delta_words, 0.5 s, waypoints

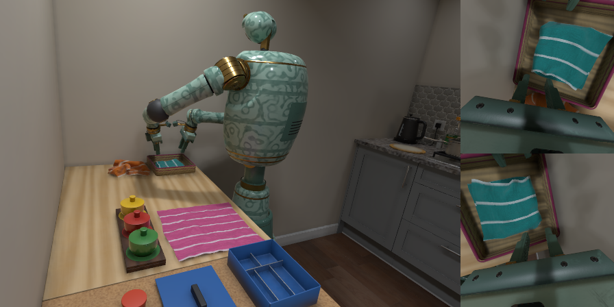R -231 439 1499, -32 94 14, -44 -28 86, 32. L -353 442 1430, 6 94 34, 49 27 -83, 32. Base. Camera 537, 3 28 96, 99 -10 0

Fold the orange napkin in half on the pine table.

R right 12 up 28 near 19 tipnear 5 tipright 3 open 4 L right 9 up 28 near 21 tipnear 5 cw 1 tipright 3 open 3 B500500500
